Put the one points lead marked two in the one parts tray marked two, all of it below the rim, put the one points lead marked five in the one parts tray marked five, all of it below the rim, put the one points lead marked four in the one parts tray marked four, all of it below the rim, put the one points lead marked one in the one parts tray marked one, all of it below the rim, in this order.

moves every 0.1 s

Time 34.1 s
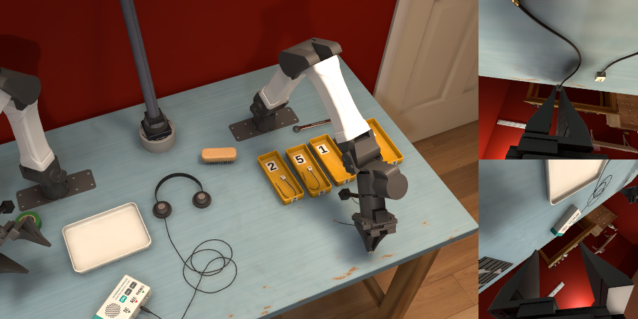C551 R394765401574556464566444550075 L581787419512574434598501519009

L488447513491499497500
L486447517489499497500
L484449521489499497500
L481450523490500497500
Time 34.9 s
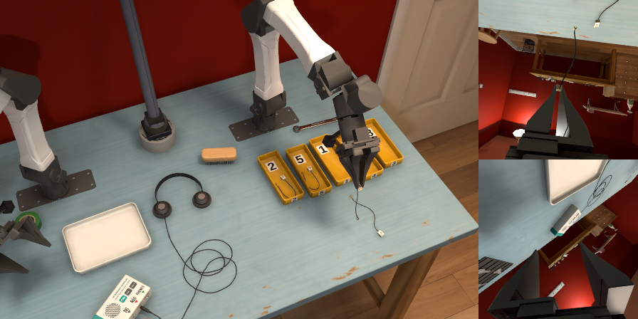C551 R394765401574556464566444550075 L570749438519554418598498522009

L486501553502499501500
L488504557503499502500
L491503557503500501500
L493503557503500501500
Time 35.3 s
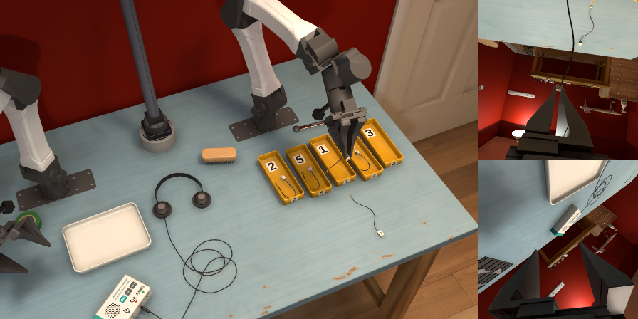C551 R394765401574556464566444550075 L567749459520557420597498523009

L492503555
L491503552502500502500
L490502546502500502500
L492502539502500501500
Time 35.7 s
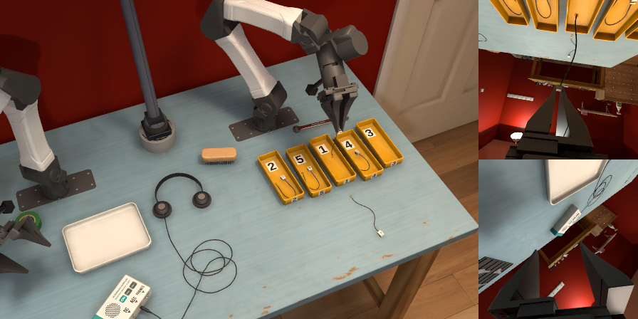C551 R394765401574556464566444550075 L564750480520560422597499524009

L494500531
L496499524
L497498515500501500500
L498498509
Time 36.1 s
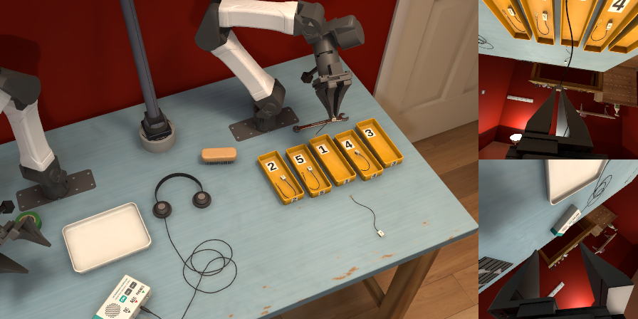C551 R394765401574556464566444550075 L562750490520561423597499524009

hold
hold
hold
hold
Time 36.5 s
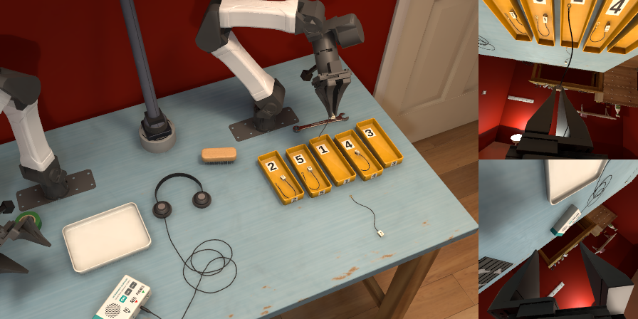C551 R394765401574556464566444550075 L562750491519561423597499524009

hold
hold
hold
hold
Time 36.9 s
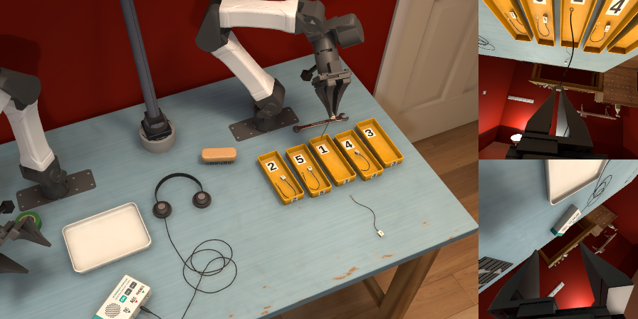C551 R394765401574556464566444550075 L562750491519561423597499524009

hold
L501509501501500500500
L501520501503500500500
L502531500505500501500
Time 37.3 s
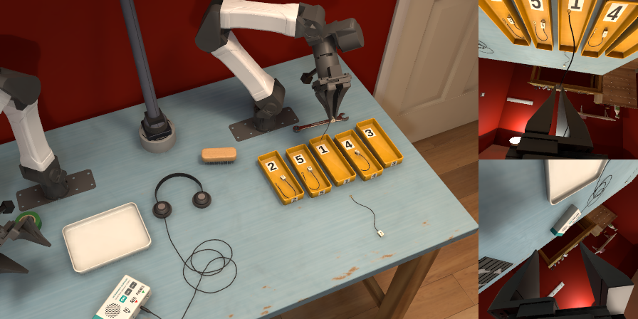C551 R394765401574556464566444550075 L562755491519563425597499524009

L503534495505500502500
L505532488506500502500
L508529482506500502500
L510528479506500502500
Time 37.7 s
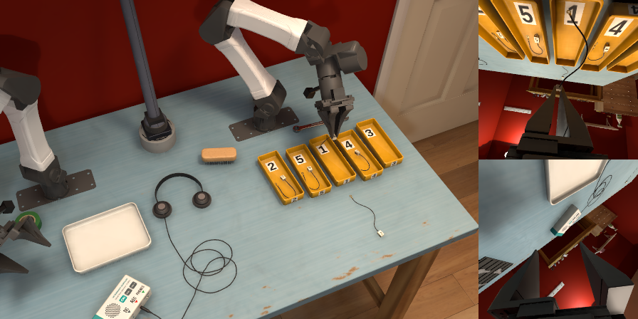C551 R394765401574556464566444550075 L565767486517569430597499523009

L511529479506499502500
L510530479506499502500
L509530479505500502500
L506529482504500501500
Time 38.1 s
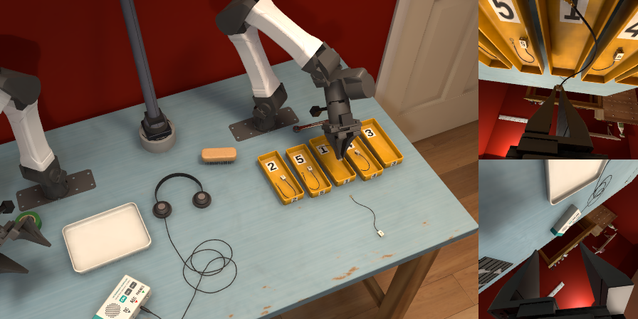C551 R394765401574556464566444550075 L569778478516574435597500523009

L504528485504500501500
L502526489
L501523493502500501500
L500520497
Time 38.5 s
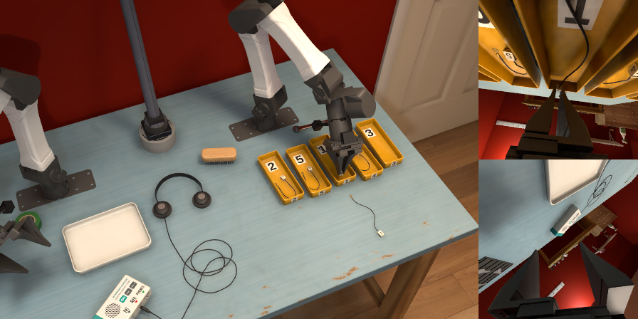C551 R394765401574556464566444550075 L570788474515576437597500523009

L499517498501500501509
L499511499
L499505500500500500500
hold
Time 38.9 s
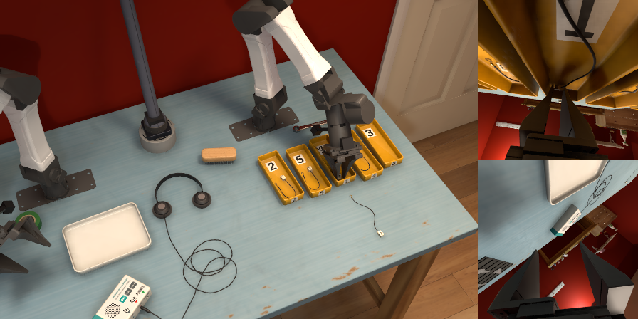C551 R394765401574556464566444550075 L570791473515576437597500523018

hold
hold
L500501500
L500498500
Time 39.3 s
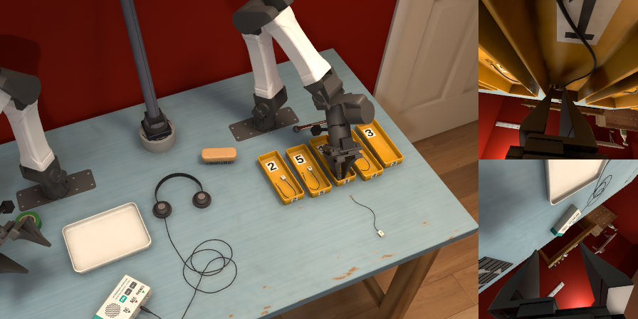C551 R394765401574556464566444550075 L570791473515576437597500523018

L500491500499500500500
L501481500497500499505
L501468499494500498500
L500459501492500498526
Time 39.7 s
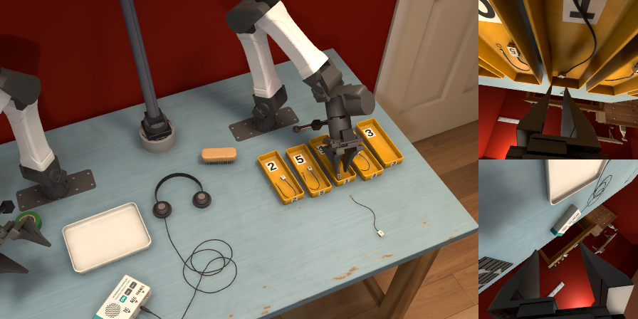C551 R394765401574556464566444550075 L570783474516573434597500523034

L499454504491500497500
L497454507490500497522
L496458508491500498500
L497464507492500499508
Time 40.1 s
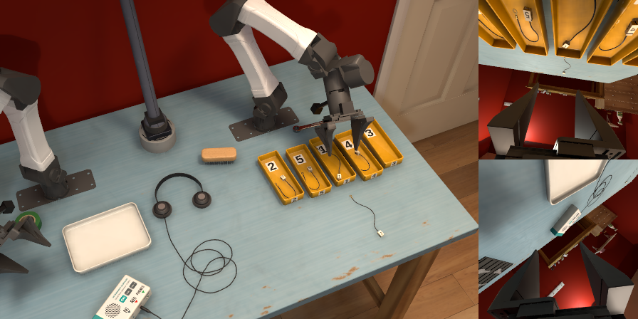C551 R394765401574556464566444550075 L569766476518564425597500524075

L498474504494501499500
L498482503496501499500
hold
hold
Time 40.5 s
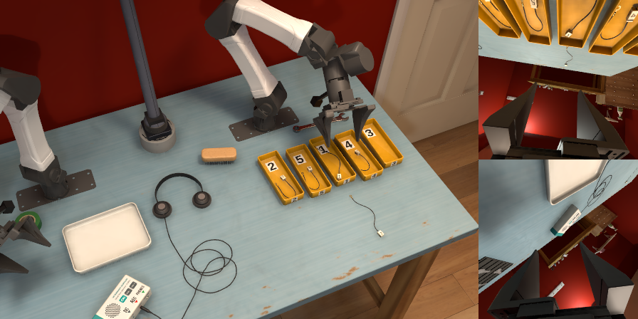C551 R394765401574556464566444550075 L568760477518560422597501523075

L500497500
hold
hold
hold
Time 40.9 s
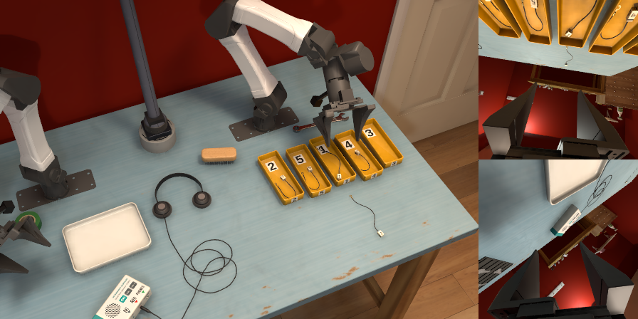C551 R394765401574556464566444550075 L568760477518561422597501523075

hold
hold
hold
hold
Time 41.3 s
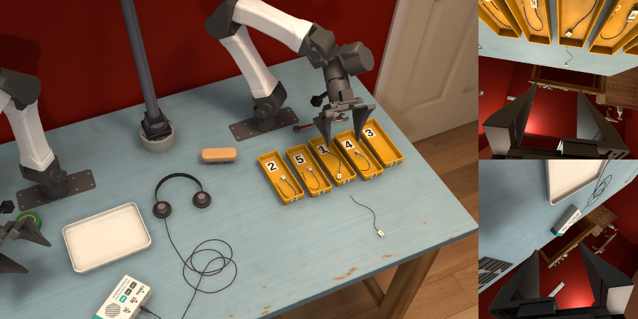C551 R394765401574556464566444550075 L568760477518561422597501523075

hold
hold
hold
hold
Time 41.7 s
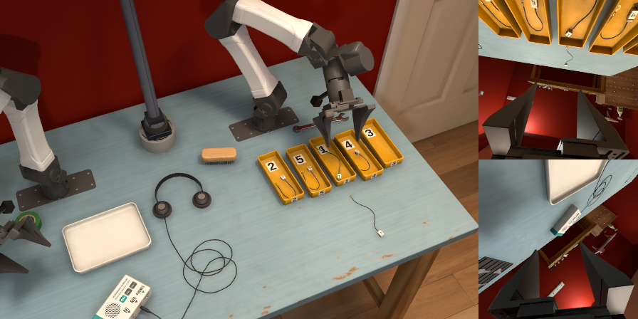C551 R394765401574556464566444550075 L568760477518561422597501523075

done
